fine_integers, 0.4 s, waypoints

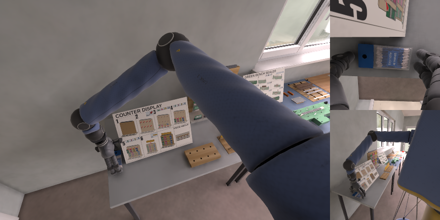R 563 240 804, 3 -12 -99, -97 -23 0, 131, tips 0 -77 176, 15 76 178, -15 76 178. Base. Camera 139 -7 1596, 71 -6 -71, -8 -100 0
56341,23981,80437,24007,-18978,1453,13096,0,-7739,17632,1517,7596,17800,-1517,7618,17794,0,0,0

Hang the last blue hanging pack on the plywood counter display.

56329,23972,80333,24021,-18992,1461,12089,0,-7139,17632,1517,7096,17800,-1517,7118,17794,8,6,1
